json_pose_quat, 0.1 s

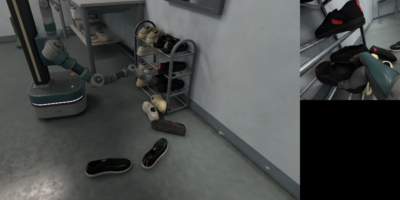R 798 -120 230, 80 24 -56, 35 -93 10, 66, tips 26 3 126, 22 84 127, 3 84 127, -15 83 124, -37 85 111. Base. Camera 362 -1561 1057, 21 80 -57, 97 -25 2
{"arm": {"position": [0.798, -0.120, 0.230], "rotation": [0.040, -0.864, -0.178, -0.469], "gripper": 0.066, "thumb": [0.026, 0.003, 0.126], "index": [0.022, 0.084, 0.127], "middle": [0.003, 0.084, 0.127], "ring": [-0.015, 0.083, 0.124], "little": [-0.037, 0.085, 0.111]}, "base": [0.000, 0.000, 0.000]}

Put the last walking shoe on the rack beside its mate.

{"arm": {"position": [0.799, -0.119, 0.230], "rotation": [0.041, -0.863, -0.178, -0.471], "gripper": 0.063, "thumb": [0.018, 0.007, 0.127], "index": [0.022, 0.094, 0.126], "middle": [0.003, 0.096, 0.126], "ring": [-0.015, 0.095, 0.124], "little": [-0.032, 0.094, 0.108]}}
